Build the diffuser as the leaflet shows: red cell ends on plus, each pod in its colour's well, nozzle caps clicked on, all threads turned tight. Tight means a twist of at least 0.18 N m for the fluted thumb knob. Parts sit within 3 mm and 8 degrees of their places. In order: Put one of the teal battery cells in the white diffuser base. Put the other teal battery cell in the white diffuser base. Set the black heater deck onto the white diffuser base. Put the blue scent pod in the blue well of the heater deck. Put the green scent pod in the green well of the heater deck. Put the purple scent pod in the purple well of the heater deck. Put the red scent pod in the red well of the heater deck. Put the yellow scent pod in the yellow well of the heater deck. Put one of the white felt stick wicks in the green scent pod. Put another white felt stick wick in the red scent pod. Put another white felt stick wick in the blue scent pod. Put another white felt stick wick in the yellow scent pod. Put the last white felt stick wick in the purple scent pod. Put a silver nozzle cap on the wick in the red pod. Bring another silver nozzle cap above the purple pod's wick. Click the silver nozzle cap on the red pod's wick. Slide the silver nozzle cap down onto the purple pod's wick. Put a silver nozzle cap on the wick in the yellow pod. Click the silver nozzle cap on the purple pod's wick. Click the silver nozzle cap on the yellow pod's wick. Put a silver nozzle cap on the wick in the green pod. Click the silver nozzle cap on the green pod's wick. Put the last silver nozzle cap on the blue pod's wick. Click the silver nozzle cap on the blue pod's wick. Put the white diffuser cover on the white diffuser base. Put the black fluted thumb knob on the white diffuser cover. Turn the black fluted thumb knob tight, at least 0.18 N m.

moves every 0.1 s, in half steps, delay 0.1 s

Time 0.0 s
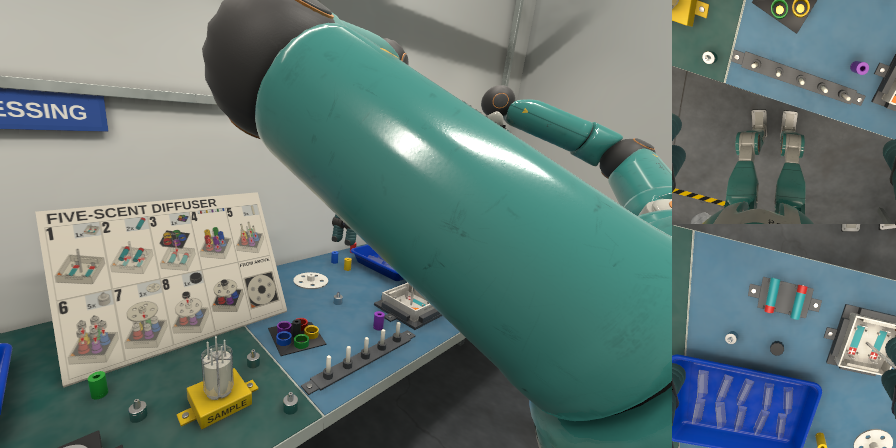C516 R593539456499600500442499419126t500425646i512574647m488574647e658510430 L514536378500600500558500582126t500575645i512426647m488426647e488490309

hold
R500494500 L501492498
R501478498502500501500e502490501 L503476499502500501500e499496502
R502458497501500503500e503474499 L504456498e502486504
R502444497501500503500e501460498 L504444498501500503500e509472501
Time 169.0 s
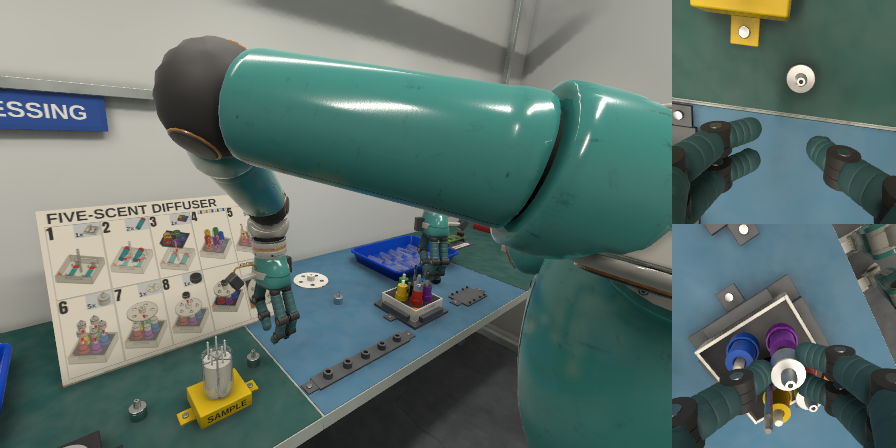C516 R559580433501600494517494402013t500485645i512515646m488515646e629502451 L470592381504600496433505574030t500524646i512477647m488477647e473496320

L463512480
L488504493
hold
hold
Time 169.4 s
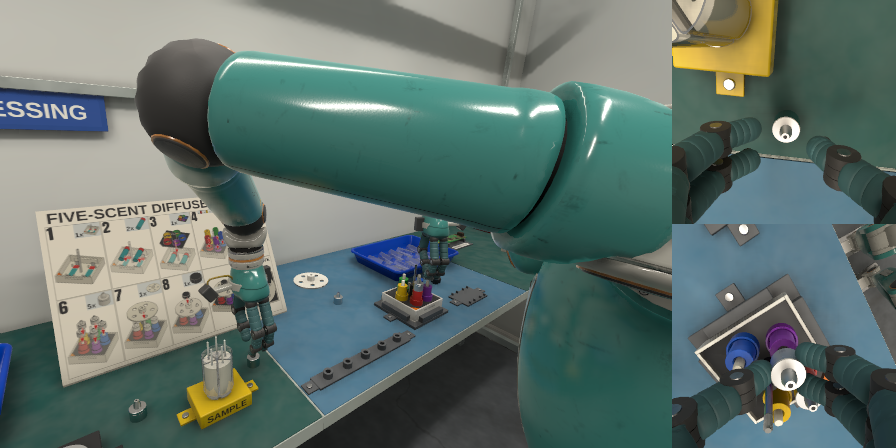C516 R559580433501600494517494402013t500485645i512515646m488515646e629502451 L465593379504600497434505575030t500524646i512477647m488477647e473497318

hold
hold
R500502500
R500506500499500502500
R502512501
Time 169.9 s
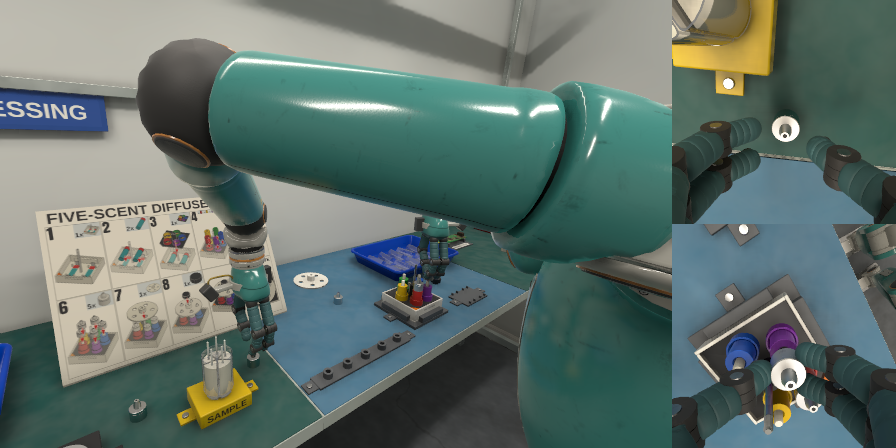C516 R559581433501600494517493402013t500485645i512515646m488515646e629502451 L465593379504600497434505575030t500524646i512477647m488477647e473497318

R502516501
R500520500
R498518499
R500510500
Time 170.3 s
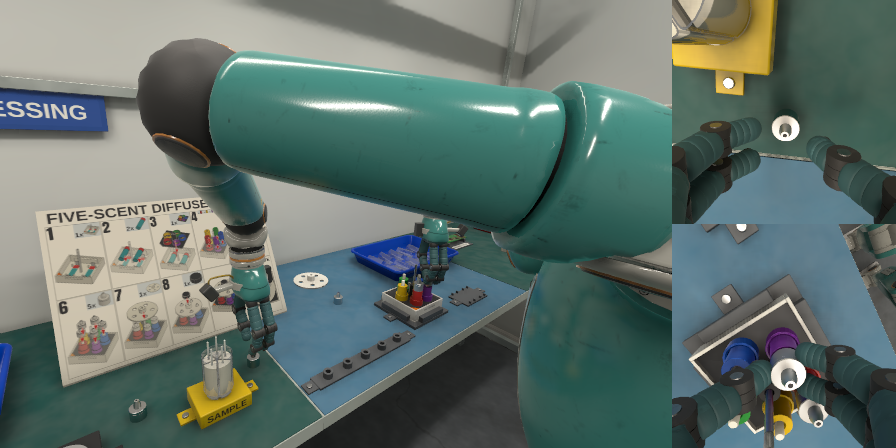C516 R559585433501600493517493402013t500485645i512515646m488515646e629504452 L465593379504600497434505575030t500524646i512477647m488477647e473497318

R500502500
hold
R500502500
Rt500508497i500494498m500493497 L500502500
Rt500503499i500498499m500498499 L500510500
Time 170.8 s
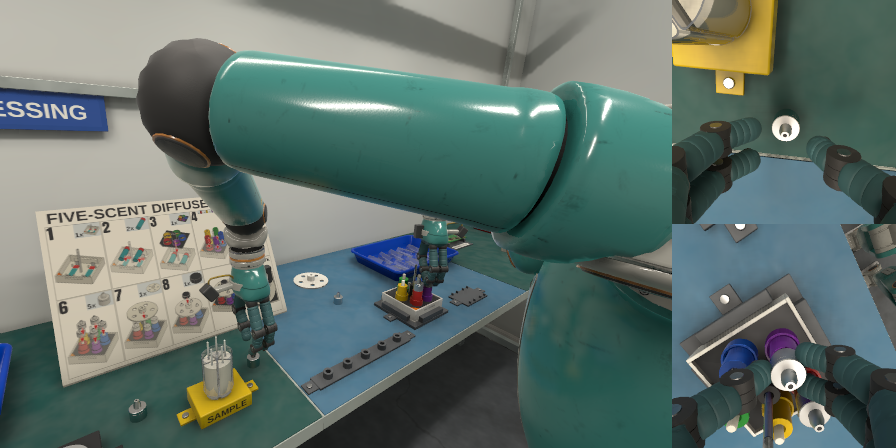C516 R559585433500600493517493402013t500485645i512515646m488515646e629504452 L465593379504600497434505575030t500524646i512477647m488477647e473497318

Rt500499500i500501500m500501500 L500518500
Rt500498500i500502500m500502500 L500524500
Rt500497500i500503500m500503500 L500530500t500496500i500504500m500504500
Rt500497500i500504500m500503500 L500530500t500497499i500502499m500502499
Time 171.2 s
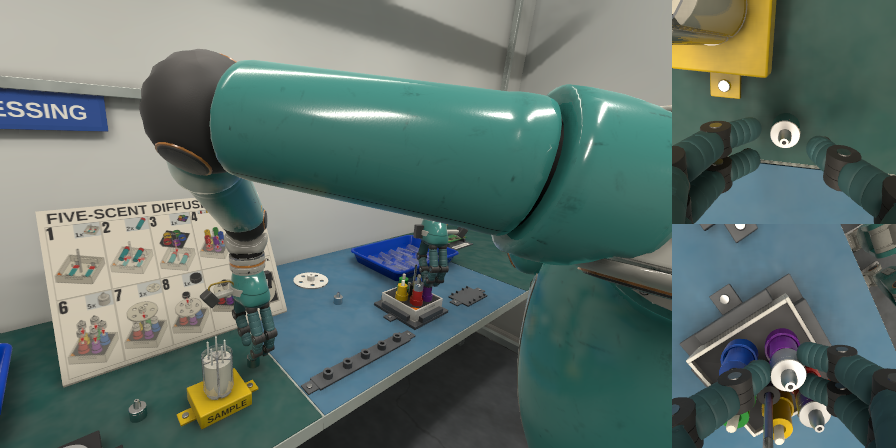C516 R559585433500600493517493402017t500483645i512517646m488517646e629504452 L465598379504600497434505575029t500523646i512477647m488477647e473500319

Rt500497500i500503500 L500524500t500493498i500506499m500505499
Rt500497500 L500512500t500499500i500501500m500501500
Ri500501500m500501500 L500504500t500495499i500504499m500504499
Lt500501501i500500501m500501501
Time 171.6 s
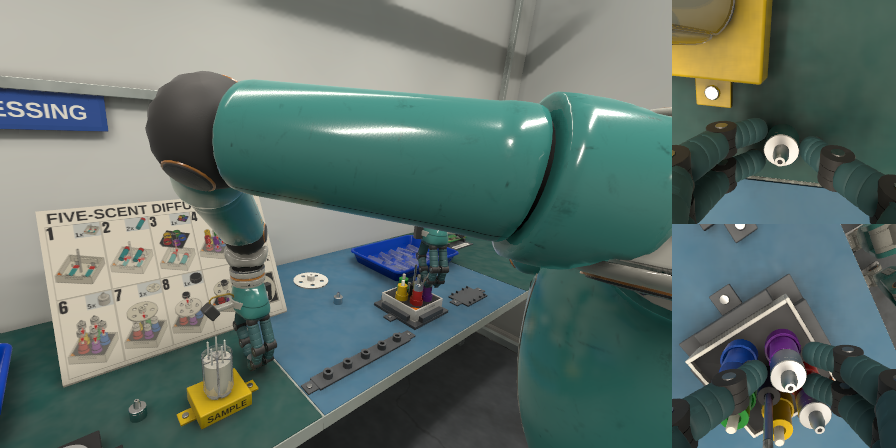C516 R559585433500600493517493402023t500479645i512520646m488520646e629504452 L465602379504600497434505575021t500519645i512481646m488481646e473502320

Rm500501500 Lt500498500i500502500m500502500
Rt500499500 Lt500494498i500505499m500505499
Lt500488496i500510497m500509497
Lt500489496m500509497
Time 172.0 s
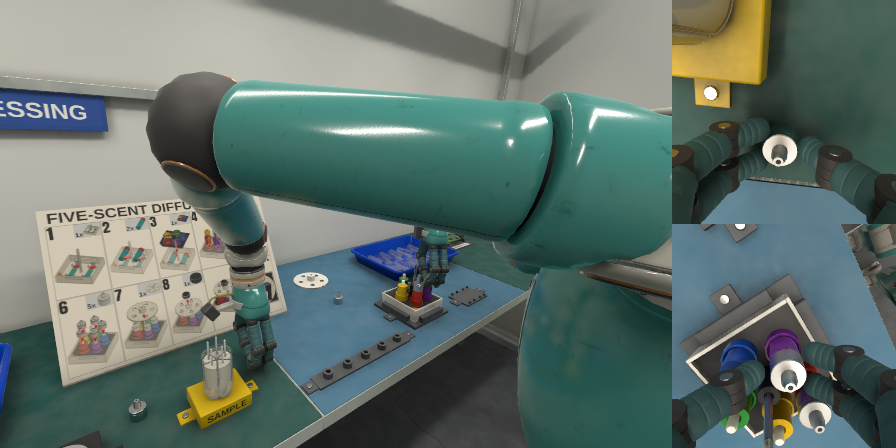C516 R559585433500600493517493402025t500478645i512521647m488521646e629504452 L465602379504600497434505575016t500516644i512484646m488483646e473502320

R500490500 Lt500490496i500509497m500509497
R500470500
R500464500t500504500i500495500m500496500 Lt500490496
R501480503
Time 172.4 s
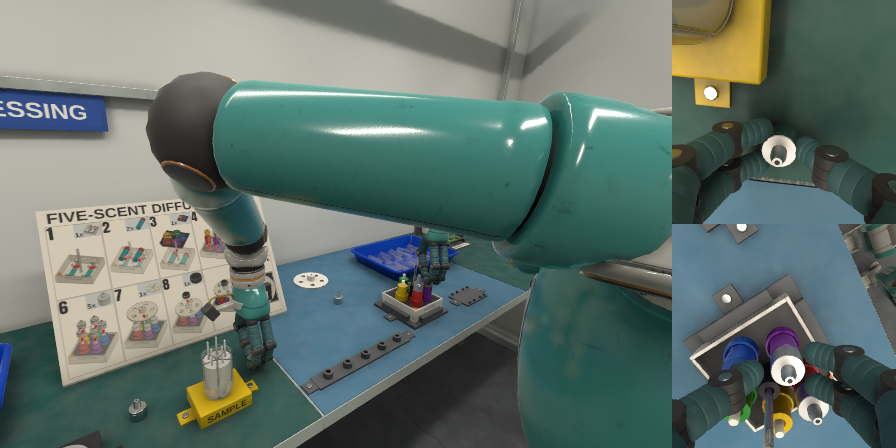C516 R559581433500600494517494402025t500478645i512521647m488521646e629502451 L465602379504600497434505575014t500515644i512485646m488484646e473502320

R500494504i500495500m500496500
R499500502t500504500i500495500m500496500
R500502500t500504500i500495500m500496500
R500504500i500495500m500496500
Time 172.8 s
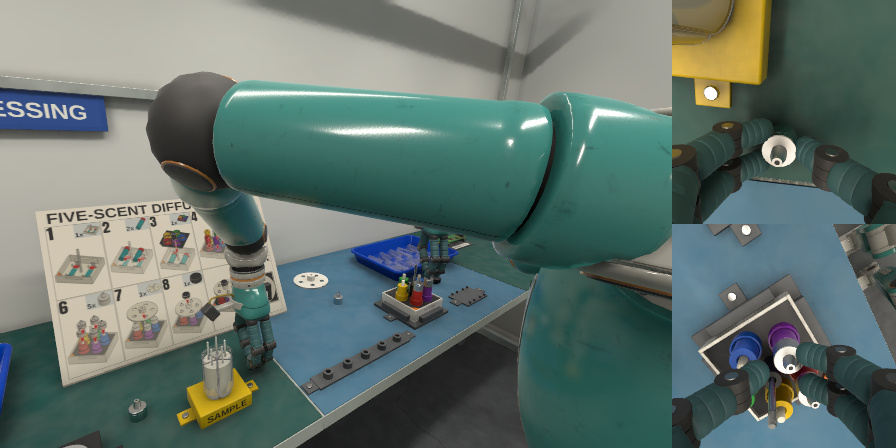C516 R559579433500600493517493402015t500483645i512515647m488516646e630501451 L465602379504600497434505575014t500515644i512485646m488484646e473502320

R500506500t500504500m500496500
R500508500t500504500m500496500
R500512500t500501500i500498500m500499500
R500520500t500505498i500495498m500496498
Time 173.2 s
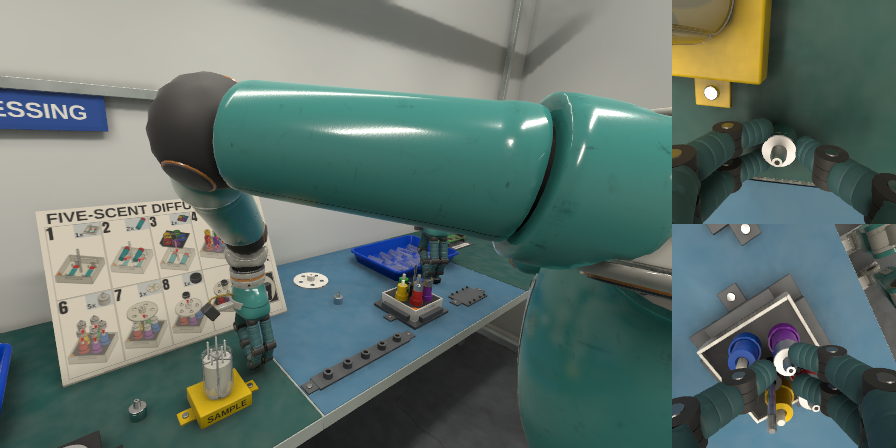C516 R559581434500600493517493402006t500488645i512511647m488511646e629502452 L465602379504600497434505575014t500515644i512485646m488484646e473502320

R501524498t500501500i500499500m500499500
R500532500t500505498i500497499m500497499 L500502500498500499500
R501534503t500508497i500495499m500495499
Rt500511495i500493498m500493498
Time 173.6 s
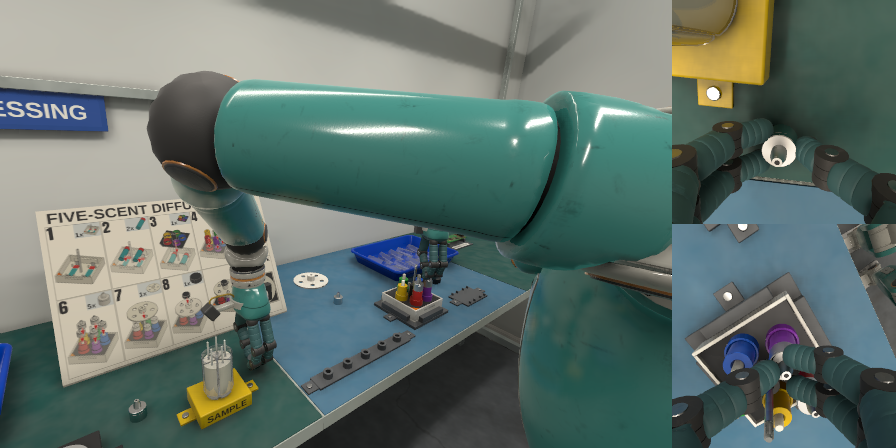C516 R559582433500600494517494402002t500489644i512507644m488508644e629503451 L465602378504600496434506575014t500515644i512485646m488484646e473502320

R503526502t500510496i500494499
R503510502
R503504502
R502502501
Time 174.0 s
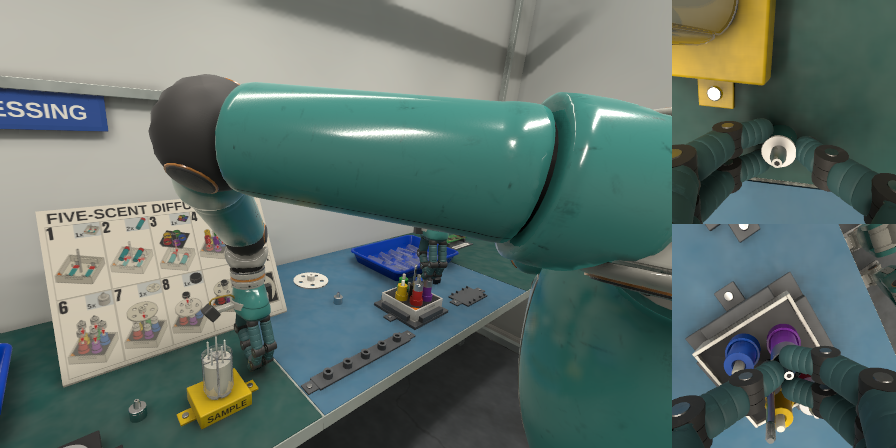C516 R559582433500600493517493402000t500493643i512504643m488504643e629503452 L465602378505600496434506575013t500515644i512485646m488484646e473502320

Rt500506498m500499500
Rt500504499i500499501m500500501
R501504498t500502499m500501501
Rt500501500i500500501m500501501
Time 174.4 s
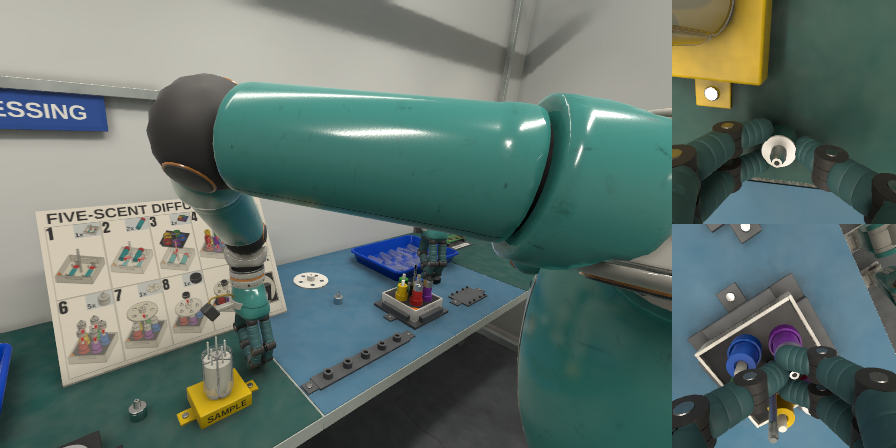C516 R559582434500600494517494402000t500495643i512503643m488503643e629503452 L465602379504600496434506575013t500515644i512485646m488484646e473502320

R500500500t500499501i500502502m500502502
hold
Rt500501500i500503501m500502501
hold
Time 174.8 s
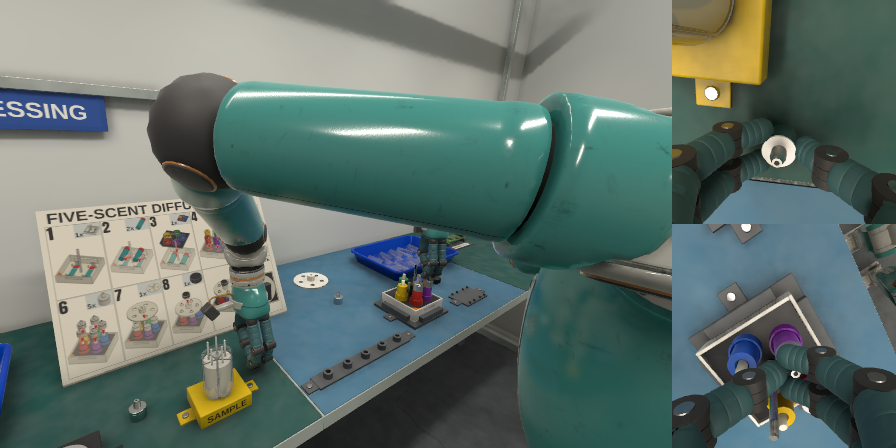C516 R559581434500600494517494402000t500493644i512504645m488504645e629503452 L465602379504600496434506575013t500515644i512485646m488484646e473502320

R500500500
hold
hold
hold
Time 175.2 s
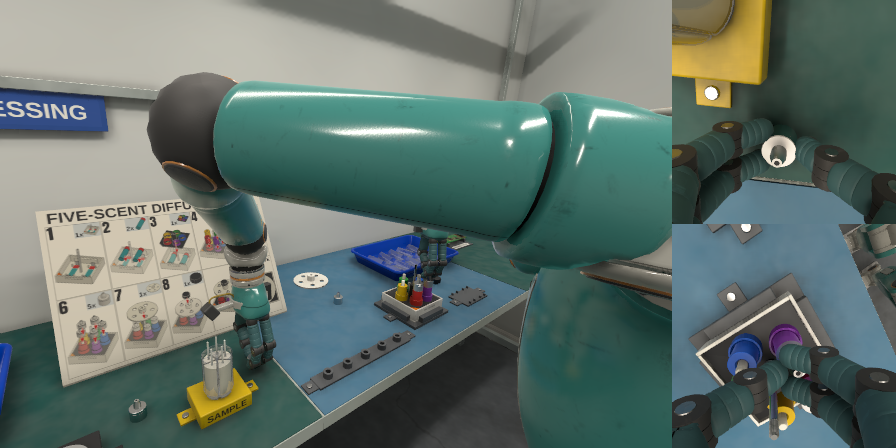C516 R559581434500600493517493402000t500494644i512505645m488506645e629503452 L465602379504600496434506575013t500515644i512485646m488484646e473502320

L503496502
Rt500498500i500502501m500502501 L514474508
Rt500492501i500508501m500508501 L528452519500504500500
Rt500486502i500513502m500513502 L550444533500514500500
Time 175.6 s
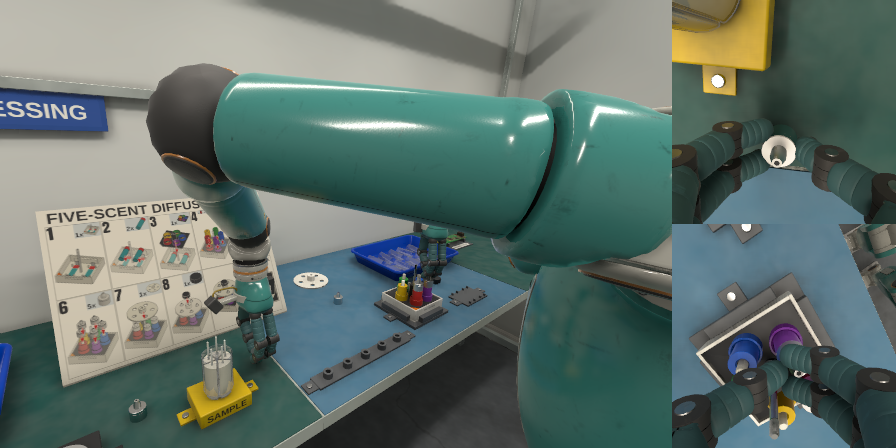C516 R559581434500600493517494402000t500492644i512507645m488507645e629503452 L468596381504600496435505576013t500515644i512485646m488484646e473498320

Rt500487502i500513502m500513502 L572448547500522500500
Rt500491501i500512501m500512501 L583456556497526501500
Ri500509501m500509500 L586464559497526501500
Ri500504500m500504500 L588470559500528500500
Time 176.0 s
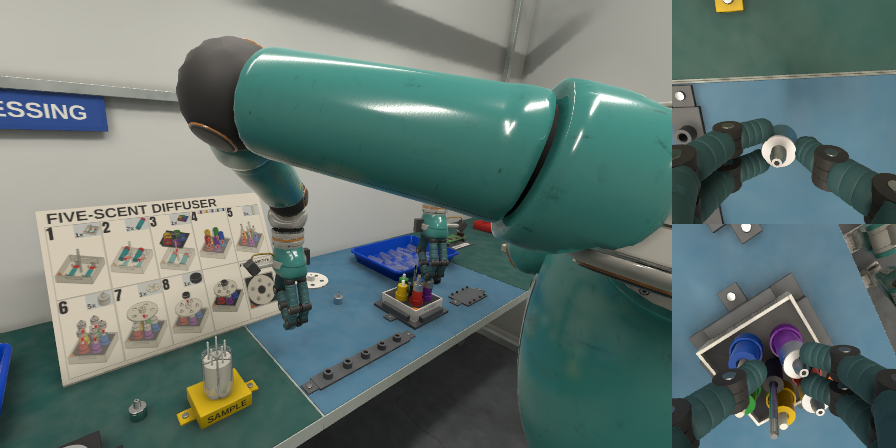C516 R559581434500600493517493402025t500479646i512521647m488521647e629503452 L485586393502600495450506586013t500515644i512485646m488484646e477493330

R500498500i500499500m500499500 L590474560501528498500e535486561
R501484498i500498500m500498500 L588478559500528500500
R503468502500498500500t500498500i500501500m500501500 L590480560500528500500
R514458523500492500500i500501500m500501500 L590484560498528499500
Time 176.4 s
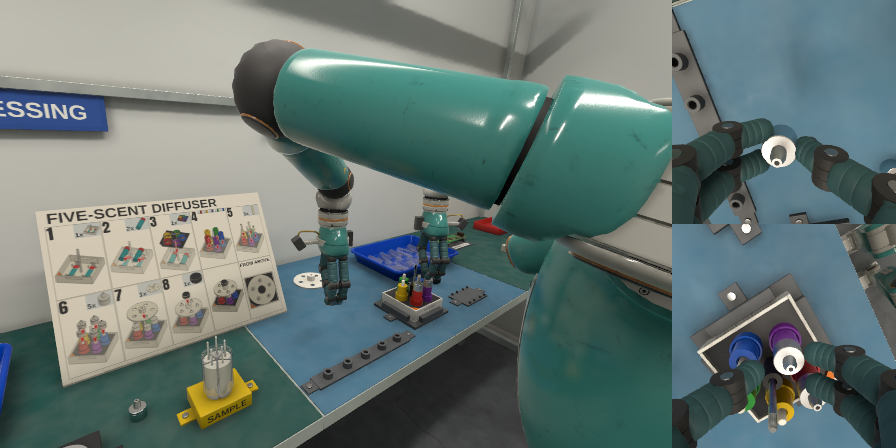C516 R559578434501600493517493402026t500478646i512521647m488521647e630501451 L505581406501600495470506595013t500515644i512485646m488484646e486491344

R526456546502484501500 L590486560500528500500
R540470572504472500500 L592488561500528500500
R550486587504462500500 L592490561500530500500
R552500595503458502500 L592494561500530500500
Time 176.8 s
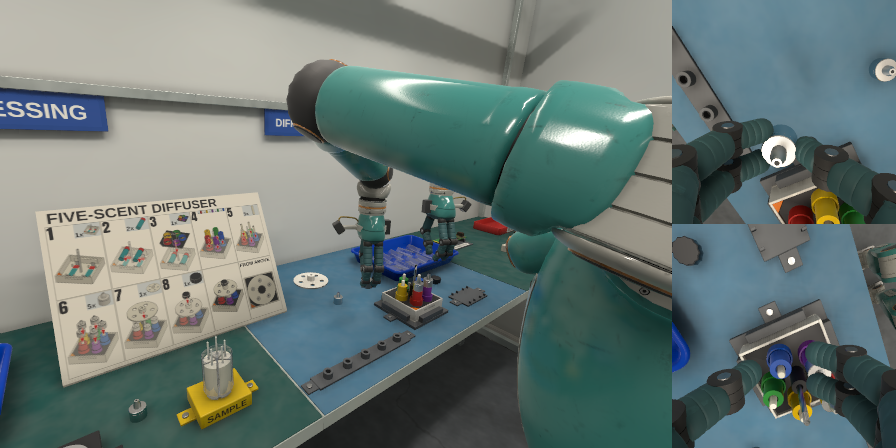C516 R567571448501600496537496407028t500477646i512522647m488522647e640498452 L525578420500600494492506599013t500515644i512485646m488484646e499493359

R552506595503458502500 L588496559502528501500
R553510593503456502500 L578506553502520501500
R550512591503458502500 L563512543500512500500
R545516584503468502500 L535510524501506498500
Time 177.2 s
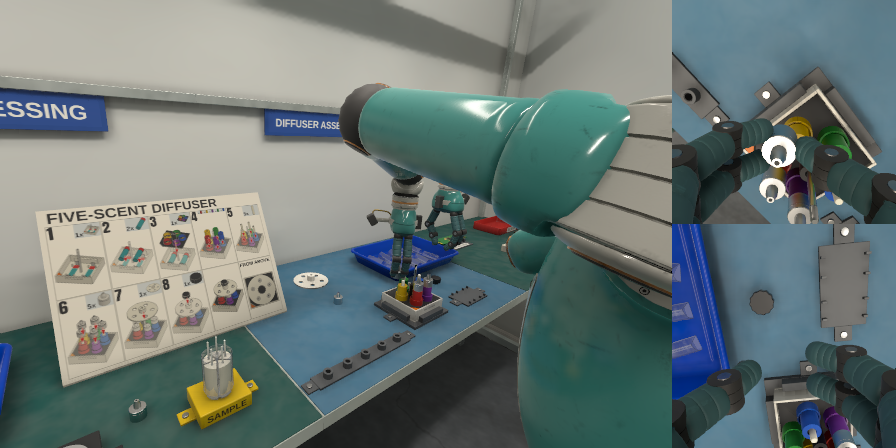C516 R579573469500600498564499423028t500476646i512522647m488522647e650500452 L542579431498600493508507599013t500515644i512485646m488484646e515498370

R536514567503478502500 L510504506
R519506538503488502500
R505502510 L498500499500500500500
hold
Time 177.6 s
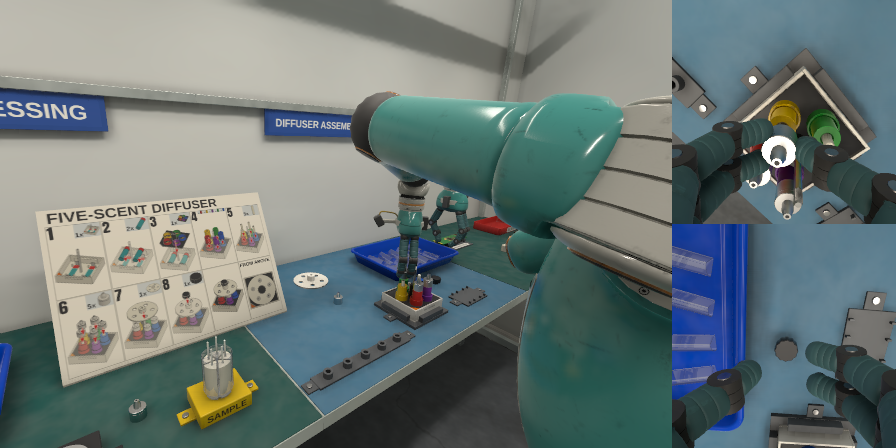C516 R584574479498600500572501431028t500476646i512522647m488522647e653501452 L544579432499600494509506599013t500515644i512485646m488484646e516499370

hold
R500500500 L500504500
L500508500499500497500
L500512500
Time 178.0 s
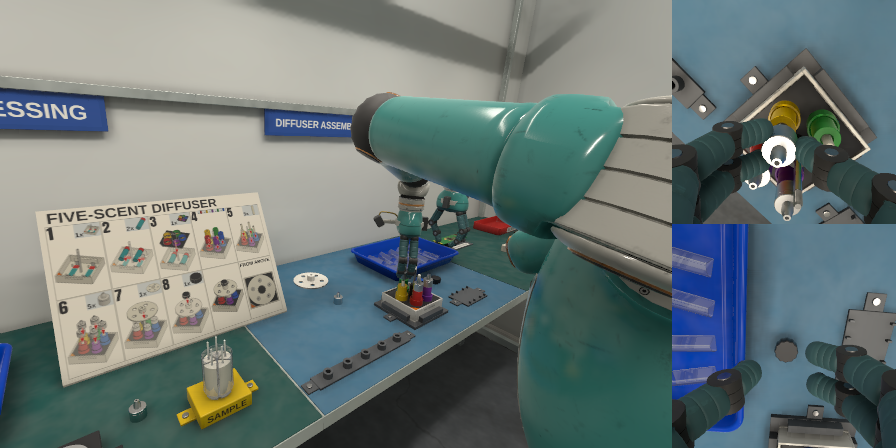C516 R584575479499600500572501430028t500476646i512522647m488522647e653501452 L544580432500600494509506599013t500515644i512485646m488484646e515500370

L500516500
L498518499
L500518500
L500510500
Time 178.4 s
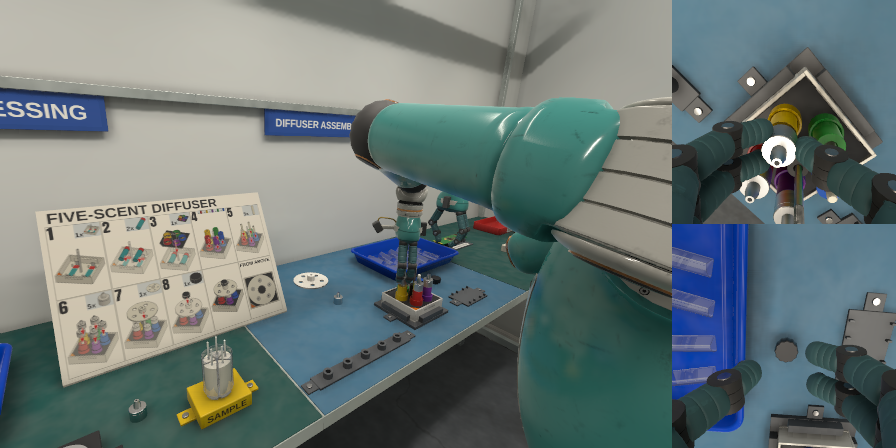C516 R584575479499600500572501430028t500476646i512522647m488522647e653501452 L544584432500600494509506599013t500515644i512485646m488484646e516502371

L500504500
hold
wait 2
Lt500493498i500507498m500507498
Lt500497499i500503499m500503499
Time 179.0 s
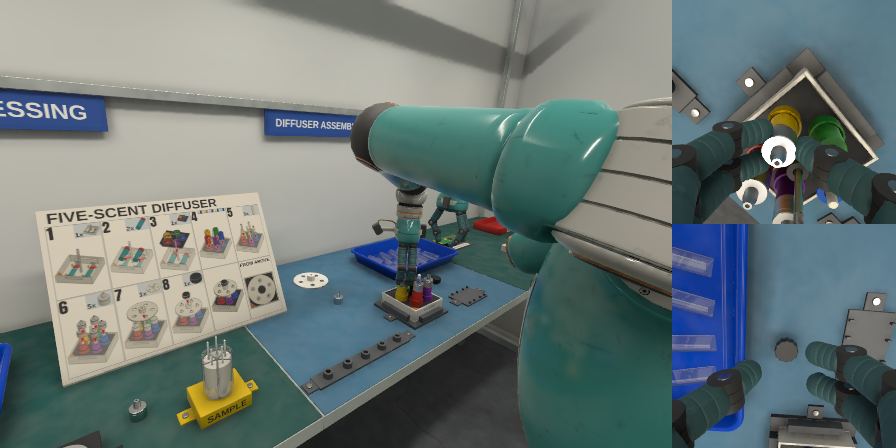C516 R584575479499600500572501430028t500476646i512522647m488522647e653501452 L544584432500600494509506599014t500515644i512485646m488484646e516502371

Lt500501500i500499500m500499500
Lt500502500i500498500m500498500
Lt500503500i500497500m500497500
hold
Li500498500m500498500
Lt500502500i500498500
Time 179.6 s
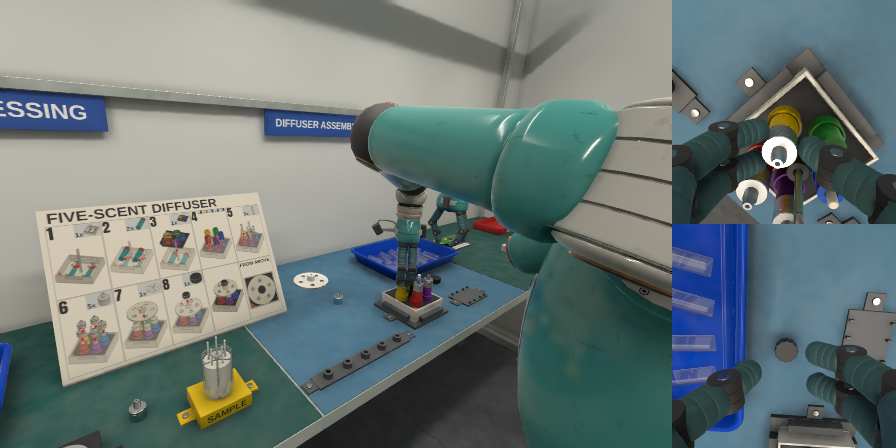C516 R584575479499600500572501430028t500476646i512522647m488522647e653501452 L544584432500600494509506599021t500519645i512481646m488480646e516502371

L500498500t500502500i500498500
L500482500t500503501
L500464500t500498501i500502501m500502501
L501468503t500497501i500504501m500503501
L501484503t500495500i500504500m500504500
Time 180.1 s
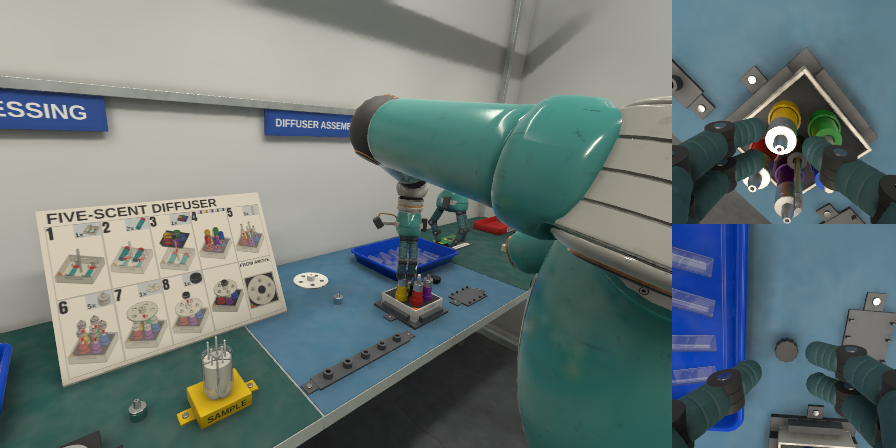C516 R584574479498600500572501430028t500476646i512522647m488522647e653501452 L544579432500600494509506599021t500519646i512481647m488481647e515499370

Lt500495500i500506500m500505500
L499502502t500495500i500506500m500505500
Lt500495500i500505500m500505500
L500504500t500498500i500501500m500502500
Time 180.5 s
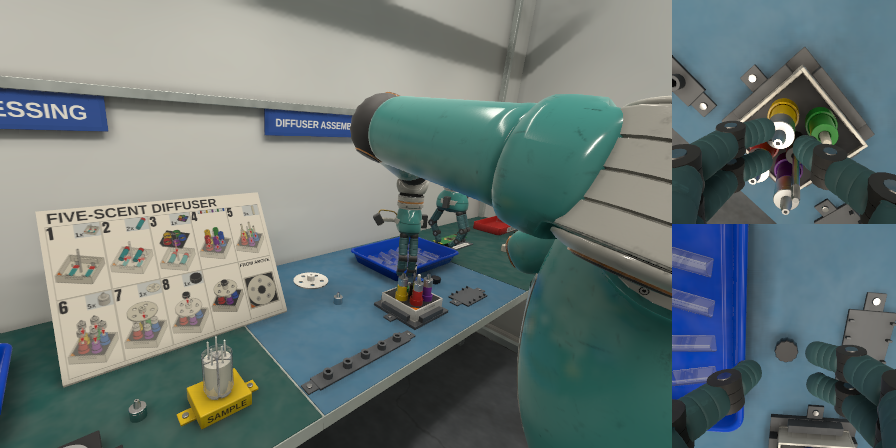C516 R584575479499600500572501430028t500476646i512522647m488522647e653501452 L544578433500600494509506599009t500513646i512488647m488487647e516499370

L500506500t500496499i500504499m500503499
L500510500t500499500i500502500m500503500
L500516500t500497499i500503499m500503499
L500522500t500494497i500505498m500505498e507506504
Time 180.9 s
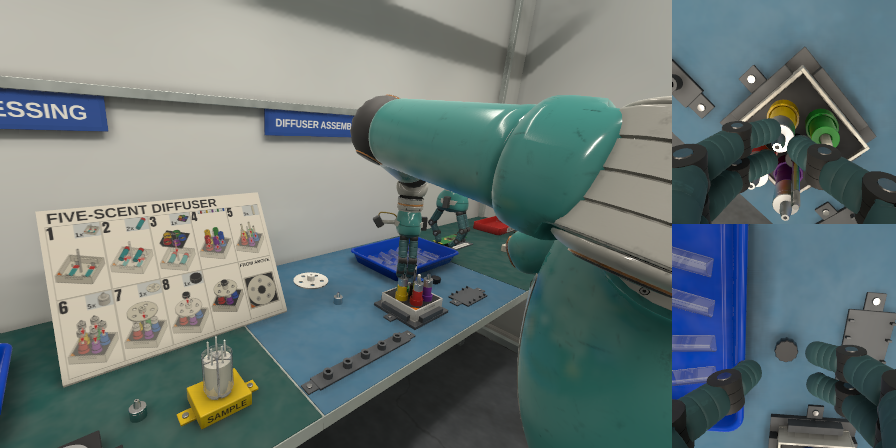C516 R584575479499600500572501430028t500476646i512522647m488522647e653501452 L544581433500600494509506599004t500511645i512490646m488490646e516500371

L500526500t500501500i500499500m500500501
L500532500t500502501
L500532500t500500501i500498501m500498501
Lt500496499i500501501m500501501
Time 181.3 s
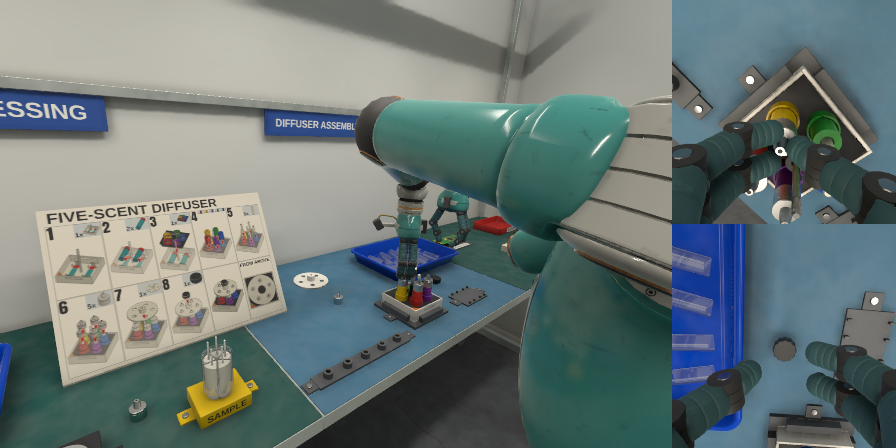C516 R584575478499600500572501430028t500476646i512522647m488522647e652501452 L544581432500600494509506599002t500510645i512492644m488491645e517500371

L499518502t500492497i500504500m500504500
L500504500499502502500t500491496i500506499m500506499
L500502500
Lt500494497m500504499
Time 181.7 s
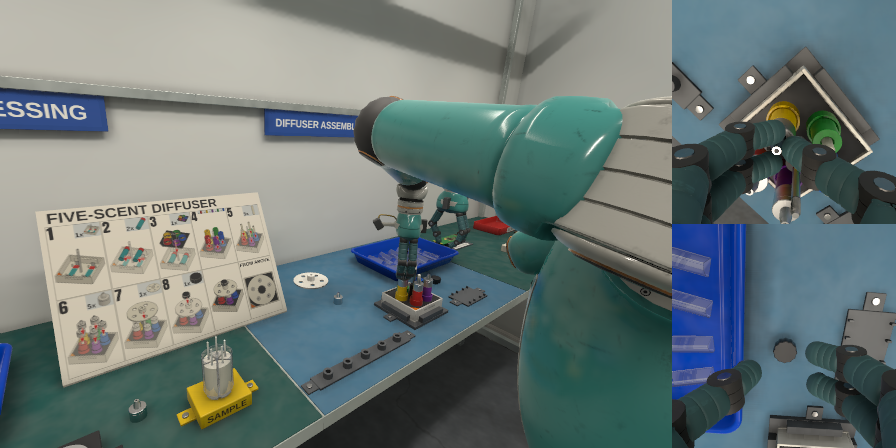C516 R584575479499600500572501430028t500476646i512522647m488522647e653501452 L544581433500600493510507599000t500506643i512495644m488493644e517500371

Lt500499500i500500501m500500501
Li500498501
Lt500501501m500499501
Li500498501
Lt500504501i500496501m500496501
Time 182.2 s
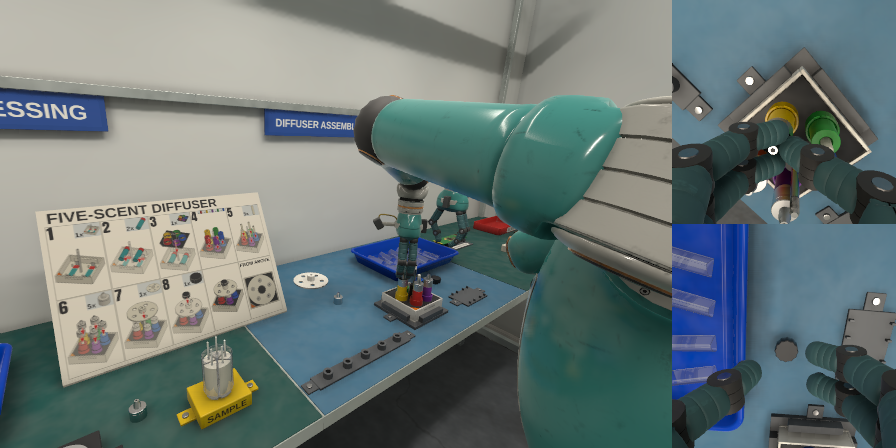C516 R584574479498600500572501430028t500476646i512522647m488522647e653501452 L544581433499600494510506599000t500506644i512495645m488494645e517500371

Lt500510501i500490502m500490502
Lt500514501i500486502m500487502
Lt500512501i500486502m500487502
Li500487502m500488502
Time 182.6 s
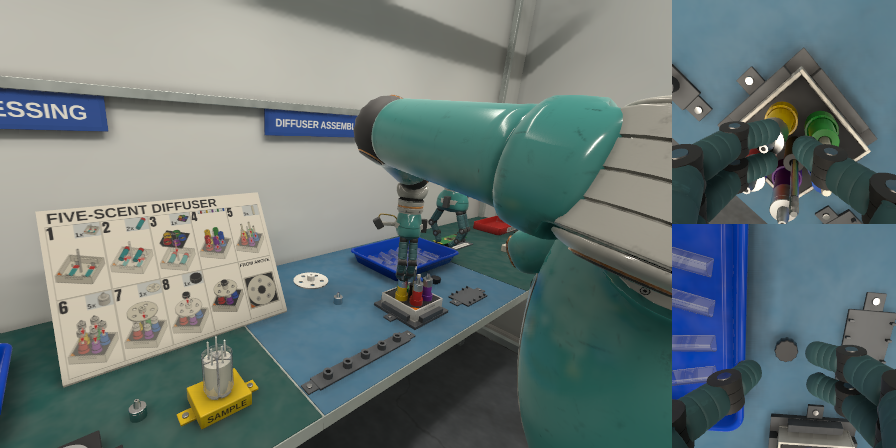C516 R584574479499600500572501430028t500476646i512522647m488522647e653501452 L544581433499600494509506599017t500519645i512485646m488485645e517500371

Li500490501m500490502
Li500493501m500491502
L499502497i500497500m500492502
L499488497i500502500m500493502
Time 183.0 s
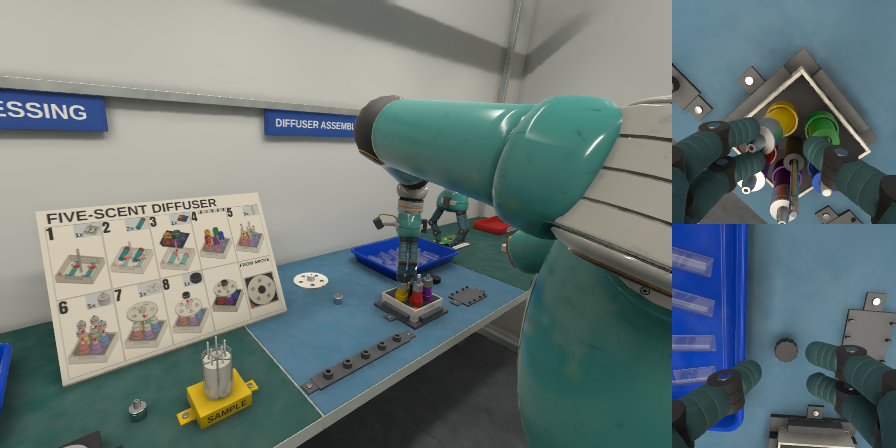C516 R584575479499600500572501430028t500476646i512522647m488522647e653501452 L544581433499600494509507599027t500522646i512476647m488479646e517500371

L497466498t500502500i500502500m500494501
L481452486500496500500m500501500
L458452469500492500500m500503499
L437458454501488498500m500504499
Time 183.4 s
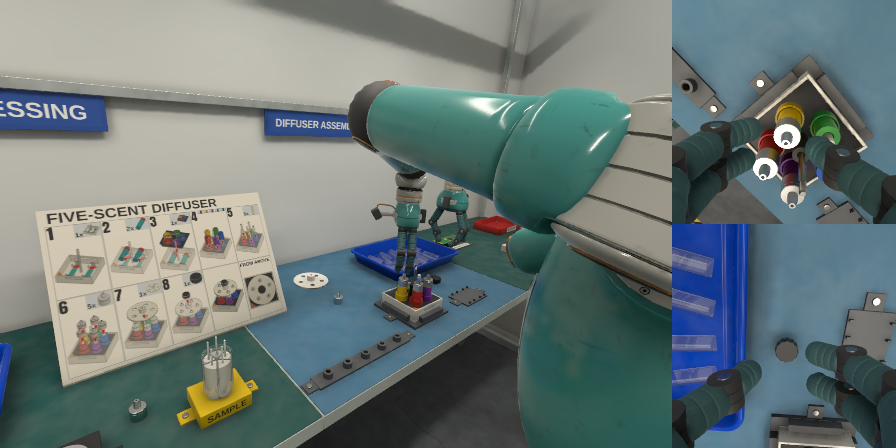C516 R584574479498600500572501430028t500476646i512522647m488522647e653501452 L539572429499600494507506600030t500523646i512477647m488475647e511493367

L424468444499484497500
L417474440498482499500
L416478439497480501500
L414482438499480502500
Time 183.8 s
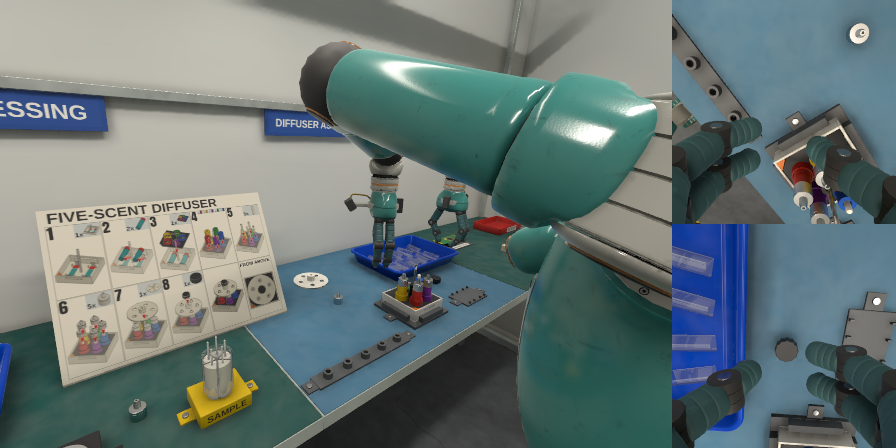C516 R584574479498600500572501430028t500476646i512522647m488522647e653501452 L521565416501600494493506600029t500523646i512478647m488477647e495486353

L415486436500482500500
L415488436498480499500
L416490439498480499500e458484430
L414492438500480500500
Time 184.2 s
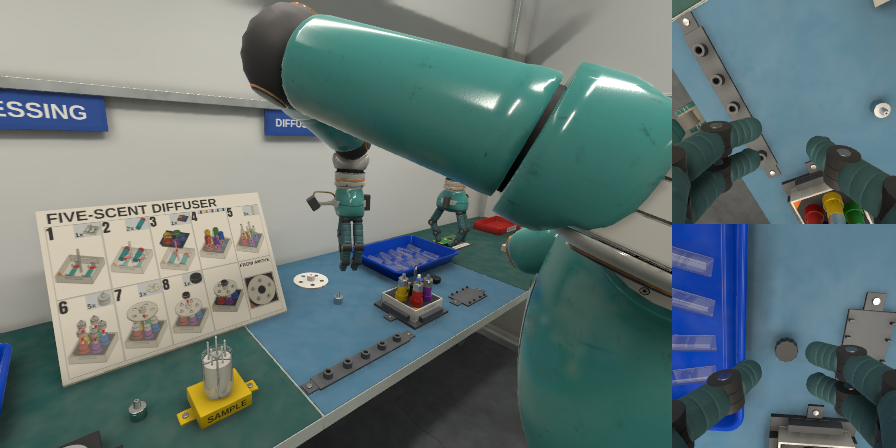C516 R584575479499600500572501430028t500476646i512522647m488522647e653501452 L503563402502600494478506597029t500523646i512478647m488477647e484482337

L414494438500480500500
L414498438499480502500
L414500438499482502500
L414502438500482500500
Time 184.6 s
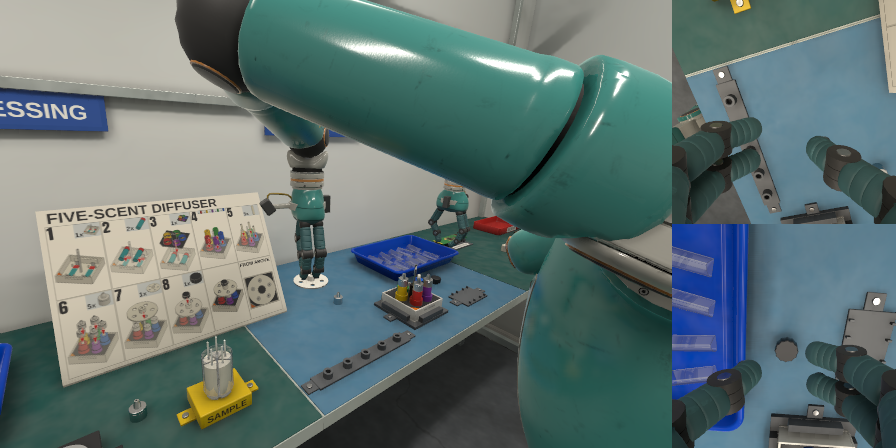C516 R584574479498600500572501430028t500476646i512522647m488522647e653501452 L484562388502600495464505593029t500523646i512478647m488477647e477482320

L415506436500480500500
L415508436500480500500e487504441
L414510438499480502500e492504448
L416514439499480502500e492510453
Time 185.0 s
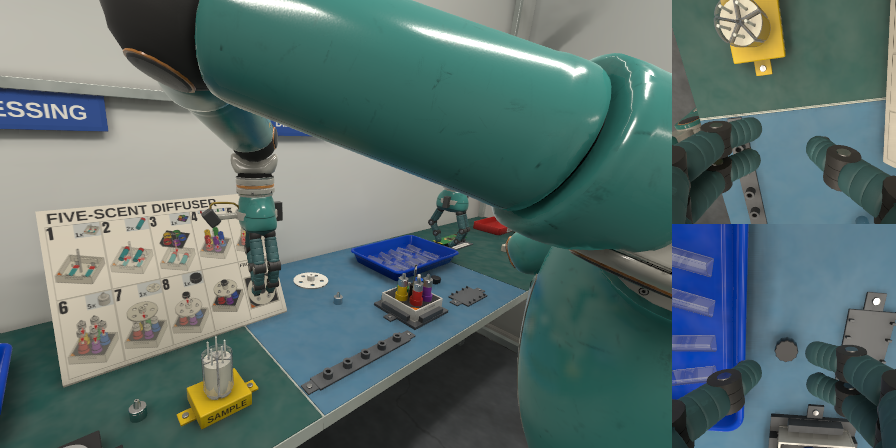C516 R584574479498600500572501430028t500476646i512522647m488522647e653501452 L464563374503600496450505586029t500523646i512478647m488477647e474483306

Re497494501 L416520439500480500500e493514458
L416528439500482500500
L416530442500482500500
L422542443499482502500
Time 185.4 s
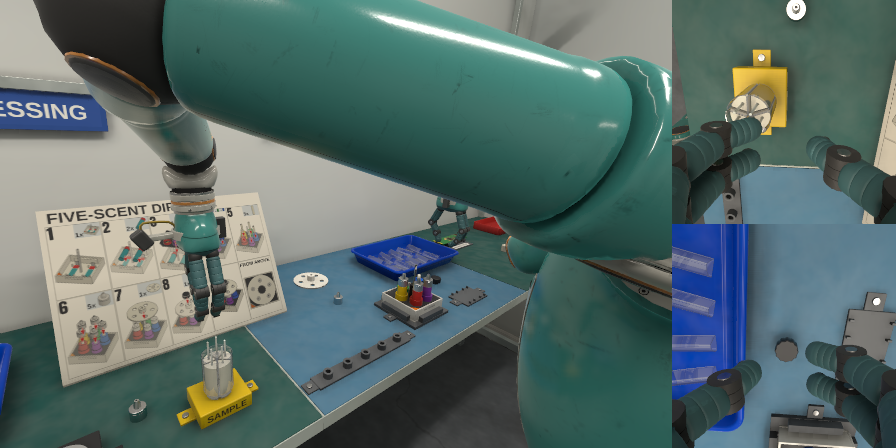C516 R584574479499600500572501430028t500476646i512522647m488522647e652500452 L446569360504600496438506578029t500523646i512478647m488477647e472487298

L427550446501484503500
L435564453502486501500
L443576458500490500500
L461580472499494502500
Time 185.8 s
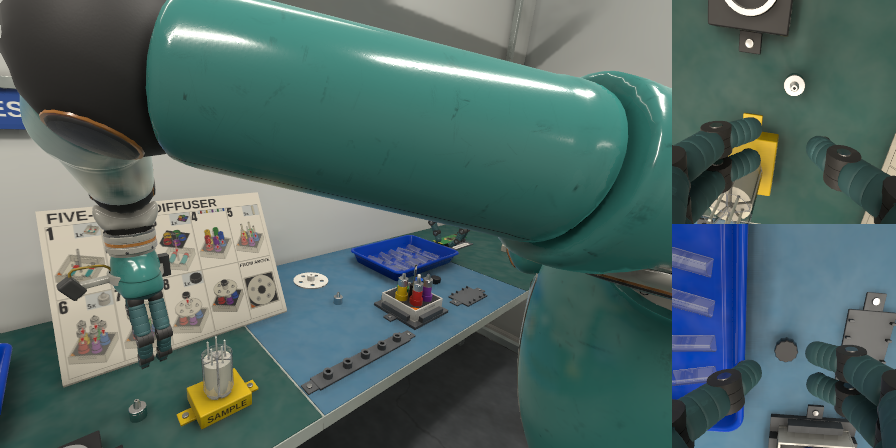C516 R584575479499600500572501430028t500476646i512522647m488522647e652500452 L431583349505600497430506571029t500523646i512478647m488477647e470496296

L480572487
L493544496
L499516497
hold
